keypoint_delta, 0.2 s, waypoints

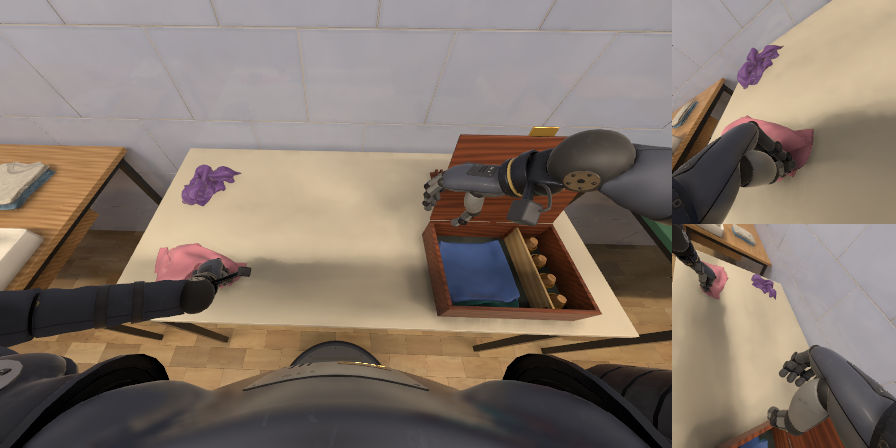R 219 396 283, 0 100 0, -71 0 70, 45, tips 15 17 124, 21 77 125, 4 77 125, -13 78 122, -28 79 109. L -327 692 243, 0 100 0, 45 0 -89, 0, tips 13 -48 124, 23 -48 125, 3 -46 124, -13 -47 122, -28 -49 109. Base. Head 0 57. Camera 707, 0 84 54, 100 0 0

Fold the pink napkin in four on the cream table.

R500500500496500504502500497t500500500i500500500m500500500r500499500l500499500 L500494500500499500500499500t505473487i495516492m502507497r500499500l500500500
